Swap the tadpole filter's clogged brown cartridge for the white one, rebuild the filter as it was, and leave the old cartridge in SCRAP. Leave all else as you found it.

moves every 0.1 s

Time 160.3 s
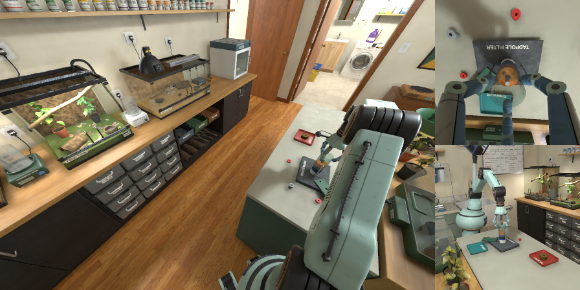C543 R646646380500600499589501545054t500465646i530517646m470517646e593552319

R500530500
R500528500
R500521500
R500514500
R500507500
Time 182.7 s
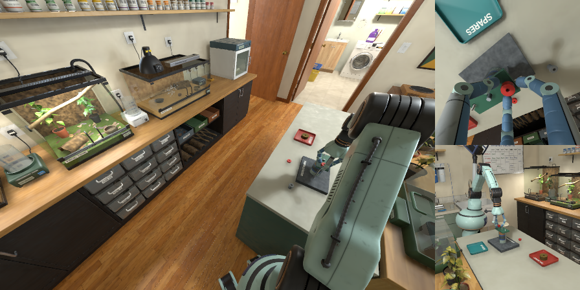C543 R640647370501600500400500505034t500475646i522513646m478512646e588542314

R500500500501444500500
R500500499500448500500t500504500i497498500m504498500
R500500500500466500500
R500500500500485500500
Rt500504500i497498500m504498500
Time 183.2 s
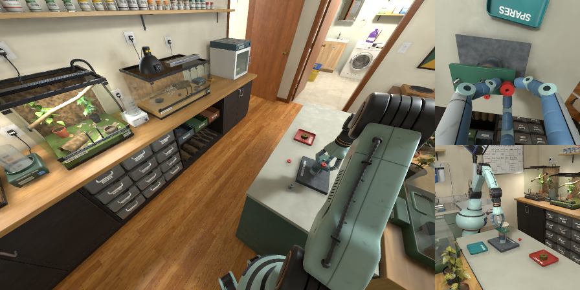C543 R640647370500600501417500444027t500479646i519511646m481511647e588542314

Ri497498500m502499500
Rt500504501i497498501m500501500
Rt500499501i497498501
R500500500500504500500t500498500i496498500
R500501500500523500500t500504498i496498498m505497498
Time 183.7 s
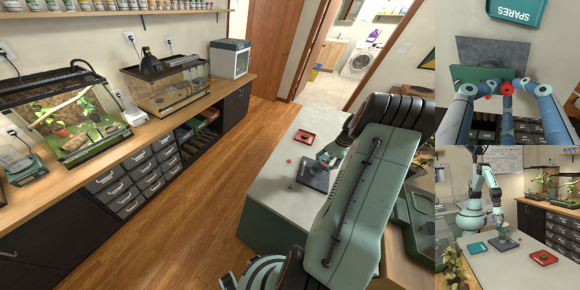C543 R640647370500600501413500450024t500480647i516509647m481511647e588542314

R500501500500544500500t500511496i489494494m512493495
R500500501500553500500t500515494i485492491m517490491
R499500501500555500500t500514493i483491490m518489490
R500500500500555500500t500515492i481490488m518487489
R500500500499556500500t500516492i479491488m518486489
